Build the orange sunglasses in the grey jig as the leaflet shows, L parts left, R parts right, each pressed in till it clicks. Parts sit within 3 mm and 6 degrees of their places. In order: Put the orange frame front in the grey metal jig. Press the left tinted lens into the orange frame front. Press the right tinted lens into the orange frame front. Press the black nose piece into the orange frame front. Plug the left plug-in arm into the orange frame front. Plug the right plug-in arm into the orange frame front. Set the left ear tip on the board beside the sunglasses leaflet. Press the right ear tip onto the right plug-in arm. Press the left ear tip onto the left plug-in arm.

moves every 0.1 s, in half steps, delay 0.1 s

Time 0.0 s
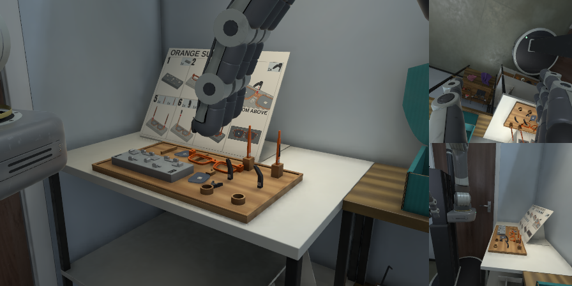C517 R527511317500600500405500530152t500408676i530590678m500590678r470590678e447407364

hold
Ri500503499r500503499
Ri500513494r500513494
Ri500520490r500520490
Ri500527483r500527483
Ri500521485r500521485
Ri500513490r500513490
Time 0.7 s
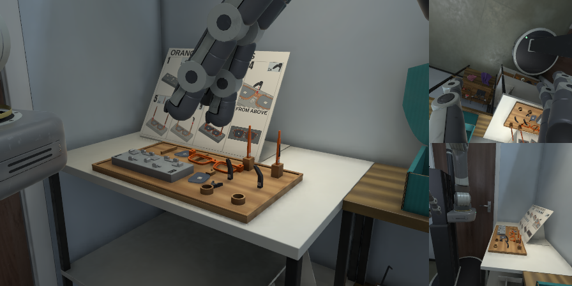C517 R527511317500600500405500530152t500407676i530611668m500590678r470611668e447407364

Ri500507494r500507494
hold
Rt500501500m500499500
R498502509500490500500t500509500m500491500
R495504522500472500500t500512500m500488500
R493506539500450500500t500511499m500489499
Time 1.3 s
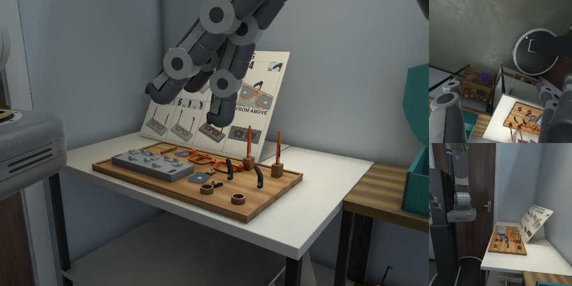C517 R527511318500600500404500527152t500410676i530625657m500587679r470625657e447407364

R491510554502430500500t500509499m500490499
R490512565502420500500t500507500m500489500
R488512567500418500500t500507500m500488500
R488510567500416502500t500507500m500488500
R488510567502416501500t500507500m500488500
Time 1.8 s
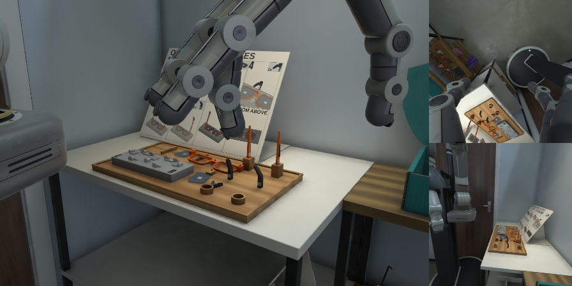C517 R524514331500600501404500471122t500424676i530625657m500569678r470625657e440405366

R488512565502416500500t500508500m500488500
R488512565502416500500t500508499m500488500
R488512567504418499500t500509499m500488496
R490512565504418499500t500509500m500488491
R488512565502418500500t500510500m500487484
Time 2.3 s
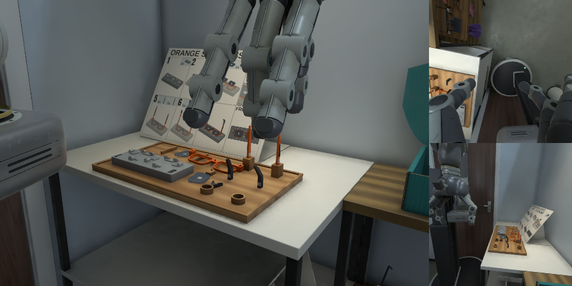C517 R521517351499600501463501407089t500436676i530625657m500548677r470625657e435404367

R488512567502418500500t500510500m500488486
R490512566504416499500t500510500m500489492
R490512565504416499500t500511493m500490497
R487514563504418499500t500512489m500494500
R488514565503418497500t500512485m500495500
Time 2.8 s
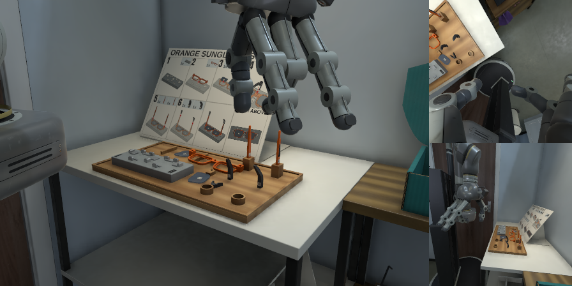C517 R518521369499600502542503409055t500451675i530625657m500529660r470625657e432404368

R490514565503418497500t500513488m500497500
R488514565503416497500t500510492
R488514565503416497500t500507497
R488514565501418498500t500505500
R490516565501418498500t500505501
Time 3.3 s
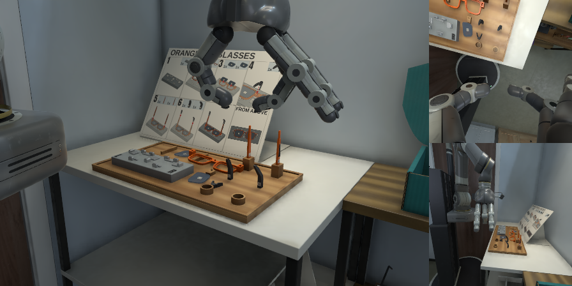C517 R514525387499600504595502468031t500469657i530625657m500524660r470625657e433404370

R490516565503418497500t500504500i500499501m500498499r500499501
R490516565504418499500t500505498i500495504m500493497r500495504
R490516565503420497500t500501499i500499501m500498499r500499501
R490518565505420497500t500501500i500501499m500502501r500501499
R487518563505418497500
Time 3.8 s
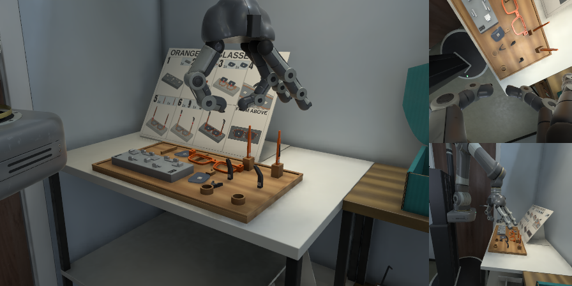C517 R511529405498600504589500545022t500475657i530622659m500520658r470622659e436405374

R489518563503418497500t500500501
R490520565503420497500
R490522565505420495500e526506512
R489522563505420495500e526508512
R489522561505422497500
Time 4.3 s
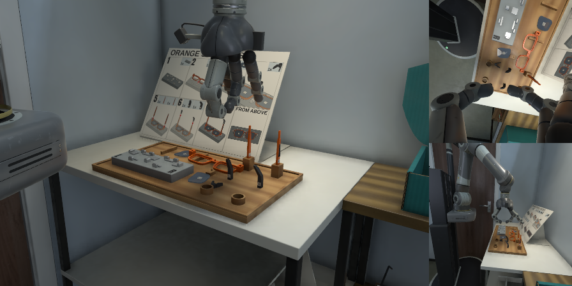C517 R508535423497600505530496595025t500474658i530624657m500523660r470624657e442406379

R487524563505422497500
R491526560503422495500
R490528558505424495500
R490532558505426495500
R490536556505430495500
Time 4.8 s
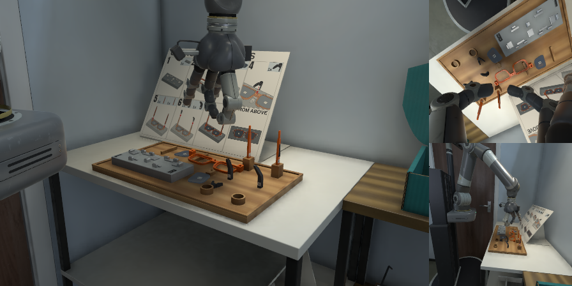C517 R505542440497600506457493590025t500474658i530624657m500523660r470624657e451410385

R491542548503440495500
R494552534503454497500
R497548521504474499500
R498534509502490500500
R498522500
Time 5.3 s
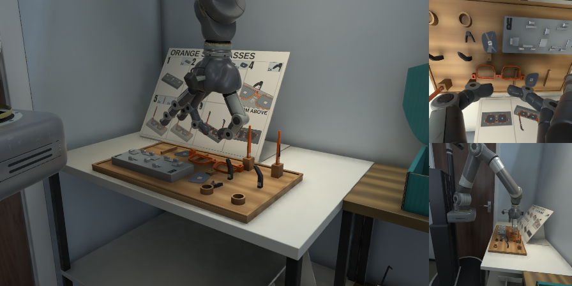C517 R503554451496600507419493558025t500474658i530624657m500523660r470624657e461416392

R500518498
R501516498
R502516500
R500516500
R498516500
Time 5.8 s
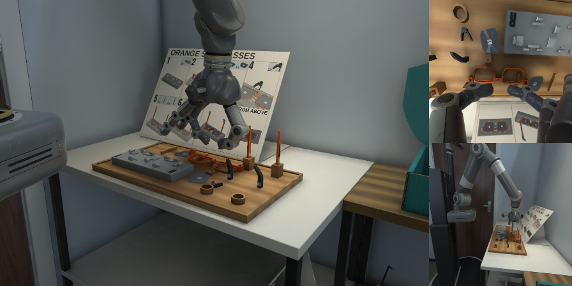C517 R503560451496600507418493557025t500474658i530624657m500523660r470624657e464418394

R500514500
R500512500
R500510500
hold
hold
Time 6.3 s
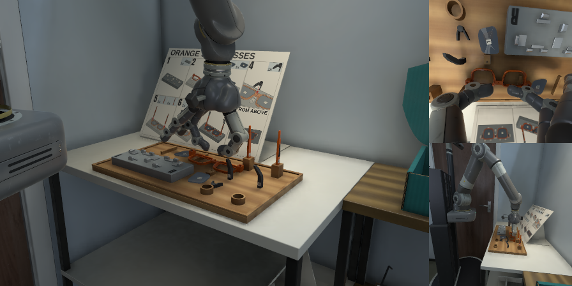C517 R503563451496600507418493557025t500474658i530624657m500523660r470624657e466419396

R500502498
R500514498500500498500
R500528500
R498526500
R500518500
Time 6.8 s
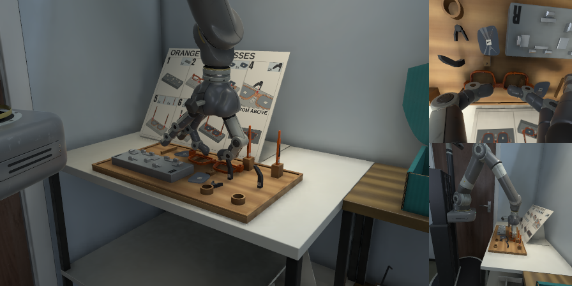C517 R503566451497600507418494557025t500474658i530624657m500523660r470624657e468421397

hold
R500502500
hold
hold
Rt500506500m500495500
hold
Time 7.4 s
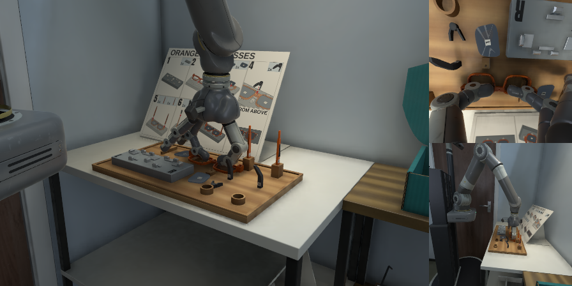C517 R503569451497600507418494557025t500474658i530624657m500523660r470624657e469422398

Rm500495500
Rt500503500m500495500
Rt500498500m500499500
Rt500500499i500498502m500497498r500498502
Rt500501498i500493506m500496497r500493506
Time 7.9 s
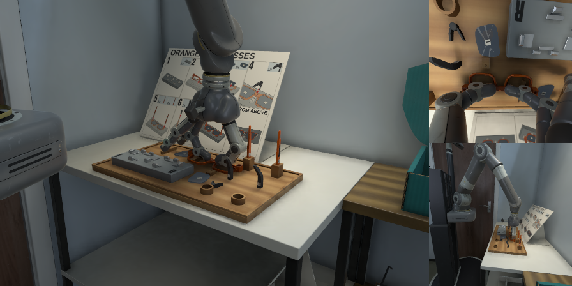C517 R503569451497600507418494557015t500479659i530624657m500518661r470624657e469422398

Rt500503498i500493506m500495498r500493506
R500490500i500492506r500492506
R500472500i500492506r500492506
R483454498i500492506r500492506
R455440495498500499500i500492505r500492505
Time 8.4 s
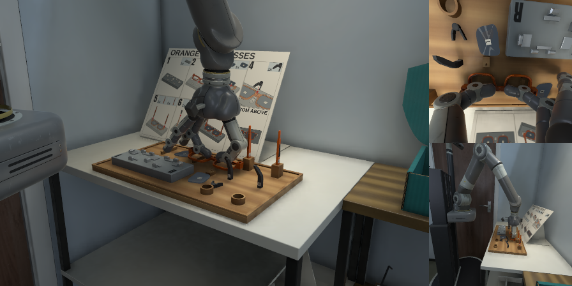C517 R503566451497600507418494557015t500478658i530615665m500517660r470615665e467420397

R426446492495500497500t500503499i500494504r500494504
R401470490493500498500i500495503r500495503
R392492488492500500500i500495503r500495503
R396506489494500500500
R417514490496500499500
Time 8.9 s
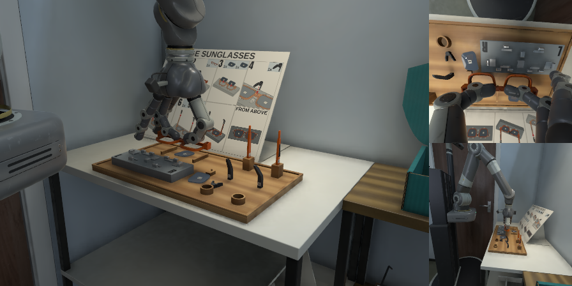C517 R482556449499600503418498557015t500479658i530605671m500517660r470605671e450411393

R445518493496500499500
R470518497
R487516499
R496510499
hold
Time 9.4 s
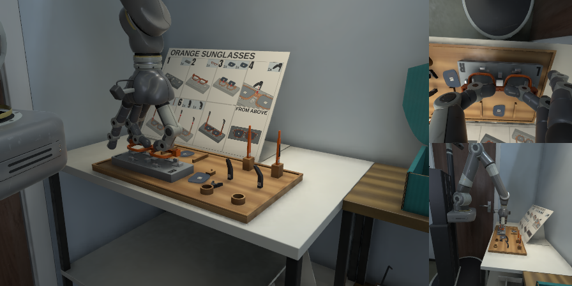C517 R468560447501600500418501558015t500479658i530603673m500517660r470603673e445410395

hold
hold
R502508501498500500500
R504516501496500501500
R504516501
